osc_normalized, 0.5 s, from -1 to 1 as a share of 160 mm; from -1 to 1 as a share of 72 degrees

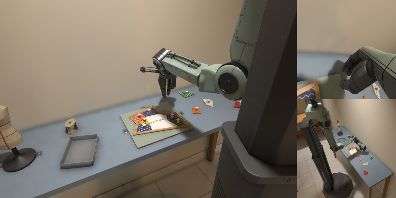R 518 192 77, -1 0 -100, 95 -30 -1, 22, tips 19 36 149, 31 77 150, 9 76 150, -13 48 80. Base. Camera -335 251 552, 86 3 -51, 1 -100 -5

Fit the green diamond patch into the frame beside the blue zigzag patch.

[0.195, -0.240, -0.005, -0.004, 0.000, 0.319, 0.62, 0.000, 0.000, 0.000, 0.000, 0.000, 0.000, 0.000, 0.000, 0.000, 0.000, 0.000, 0.000, 0.000, 0.000, 0.000]
